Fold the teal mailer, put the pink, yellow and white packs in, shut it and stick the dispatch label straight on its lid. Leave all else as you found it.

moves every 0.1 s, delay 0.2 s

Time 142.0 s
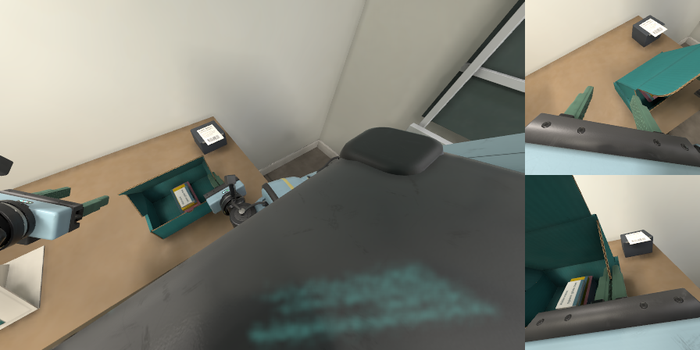C553 R456616339441518579580499560002e559598327 L401583303488570570595529486066e370551196

L516492519489516504500
L520496520489515504500e508486537
L525499520489515504500e511486539
L527500520490515505500
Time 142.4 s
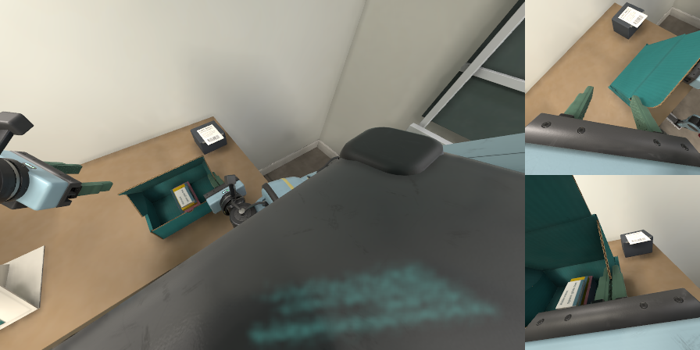C553 R456616339441518579580499560002e559597327 L406578311500581559586530460066e371544208

L528502519490516505500
L528501519489516504500
L528501520489515504500
L528503517490514504500
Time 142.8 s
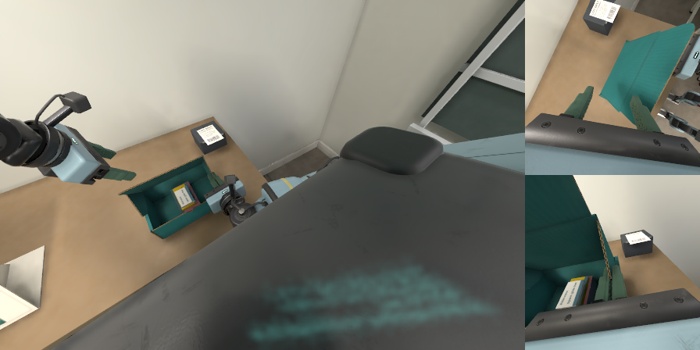C553 R456617339441518579580499560002e558598327 L417578320506589545572527436066e377540226

L524510505493510502500
L519517493496505501500
L514523486497502499500
L512526485496500497500e497510497
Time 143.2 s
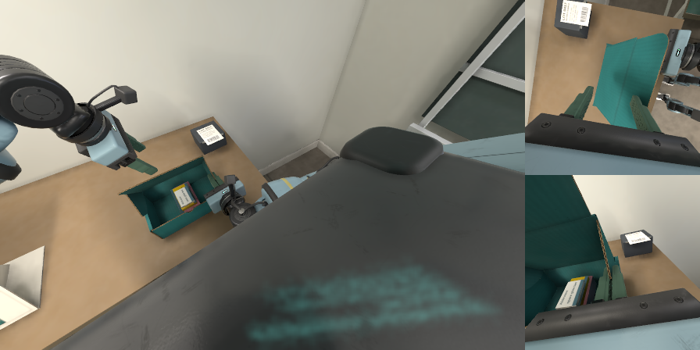C553 R456617339441518579580499560002e558598327 L428580325509594532559521422066e385538240

L508531489494499495500
L504534495493500495500
L499532503492500494500
L496528507492500494500
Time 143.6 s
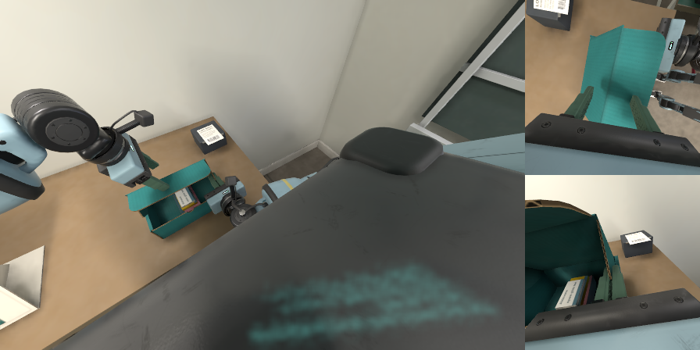C553 R456617339441517579580499560002e559598327 L433592319514596524558512420066e385542240

R500498500 L497518506495499496500
L499509502
hold
hold
